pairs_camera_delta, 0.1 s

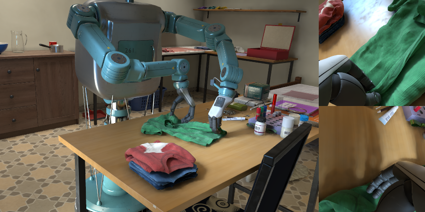R 81 47 1313, -47 84 27, 88 47 8, 39, tips 15 20 124, 21 74 125, 4 74 125. L 230 92 1192, 14 85 50, 60 -48 64, 0, tips 15 -45 122, 16 -59 125, 4 -54 123. Base. Camera 440, 4 -96 -28

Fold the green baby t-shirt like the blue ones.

R: position x=-1 y=+2 z=+0 rotation rx=-0.2 ry=-0.1 rz=+0.2 grip=+1 thumb thumb_x=+0 thumb_y=+0 thumb_z=+0 index index_x=+0 index_y=+0 index_z=+0 middle middle_x=+0 middle_y=+0 middle_z=+0 | L: thumb thumb_x=+3 thumb_y=-23 thumb_z=-12 index index_x=+3 index_y=+21 index_z=-9 middle middle_x=+0 middle_y=+4 middle_z=-2
